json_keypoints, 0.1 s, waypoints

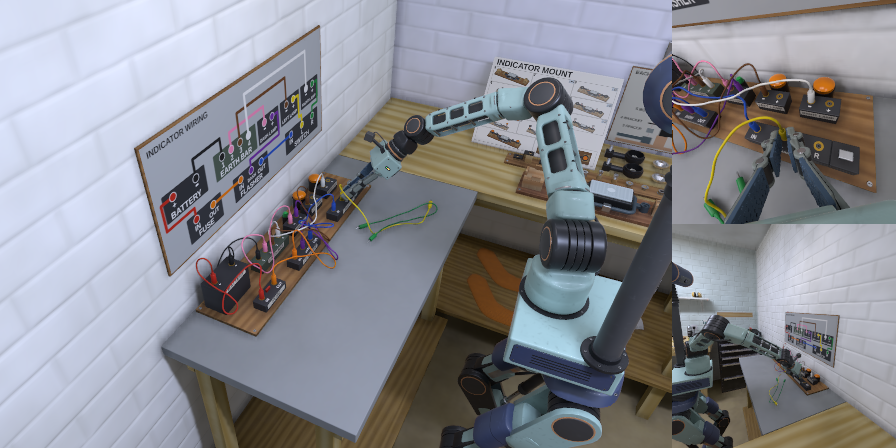R 631 -251 62, 62 33 -71, 46 -89 -1, 11. Base. Camera 147 967 1009, 31 -71 -63, -92 -40 0
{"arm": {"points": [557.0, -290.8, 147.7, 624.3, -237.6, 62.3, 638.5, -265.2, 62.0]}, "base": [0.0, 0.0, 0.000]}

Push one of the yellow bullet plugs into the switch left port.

{"arm": {"points": [557.9, -290.2, 148.9, 627.5, -242.2, 63.1, 636.6, -260.0, 62.9]}, "base": [0.1, -0.7, 0.000]}
